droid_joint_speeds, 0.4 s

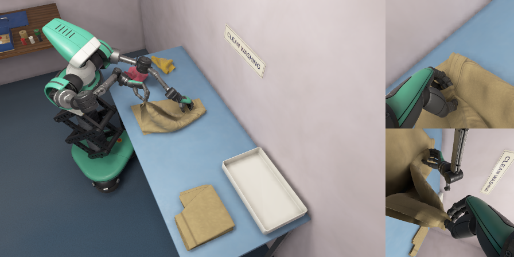R joints 127 21 -102 125 -135 97 -142, 484 -24 1056, 62 -63 -47, 71 70 0, 0, tips 18 46 121, 22 62 126, 4 59 126, -12 53 122, -27 55 110. L joints 80 22 -72 63 32 -88 87, 682 188 821, 0 0 -100, -67 -74 0, 31, tips 15 -27 123, 21 -72 125, 4 -75 124, -13 -72 122, -28 -74 109. Torso joints 203. Base. Camera 1150 -1123 2320, -19 60 -77, 94 33 2

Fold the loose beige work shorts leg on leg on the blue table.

[0.00, 0.00, 0.00, 0.00, 0.00, 0.00, 0.00, 1.00, 0.000, 0.000, 0.000, 0.000, 0.000, 0.000, 0.000, 0.000, 0.000, 0.000, 0.000, 0.000, 0.000, 0.000, 0.000, 0.00, 0.00, 0.00, 0.00, 0.00, 0.00, 0.00, 1.00, 0.002, -0.018, -0.006, 0.000, 0.014, -0.002, 0.000, 0.012, 0.000, 0.000, 0.013, 0.000, -0.002, 0.012, 0.000, 0.000, 0.000, 0.000, 0.000]
